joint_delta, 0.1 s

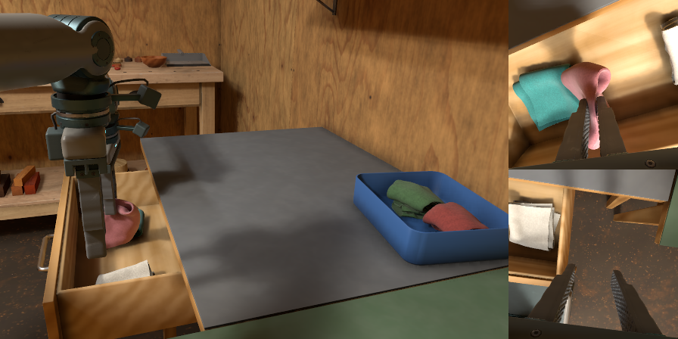R joints 110 61 -105 112 -80 89 50, 539 -362 892, 0 0 -100, -1 -100 0, 52. L joints 88 14 -96 99 85 -91 74, 561 6 767, 2 12 -99, -21 -97 -12, 12. Torso joints 564. Base. Camera 566 -939 1203, 31 88 -35, 95 -32 3

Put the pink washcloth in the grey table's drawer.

L495481499471495503493497 B500500500
